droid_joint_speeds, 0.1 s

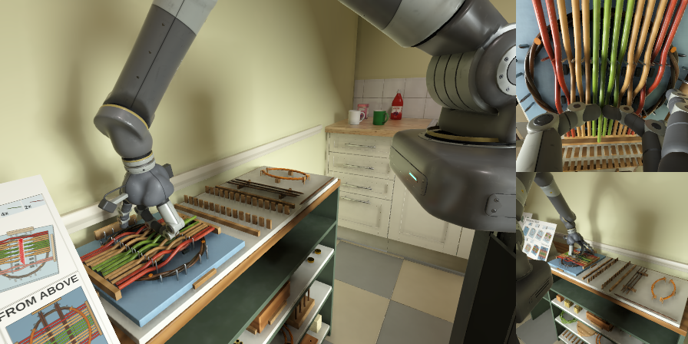R joints -15 51 -14 91 -14 47 19, 658 3 63, 0 -20 -98, 92 -39 8, 1, tips 0 -14 158, 30 111 167, 0 10 160, -30 111 168. Torso joints 838. Base. Camera 309 518 390, 20 -93 -31, -98 -20 -4

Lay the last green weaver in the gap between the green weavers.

[-0.01, 0.01, 0.00, -0.02, 0.00, 0.01, 0.00, 1.00, 0.000, 0.000, 0.000, 0.000, 0.000, 0.000, 0.000, 0.000, 0.000, 0.000, 0.000, 0.000, 0.000, 0.000, 0.000, 0.00]
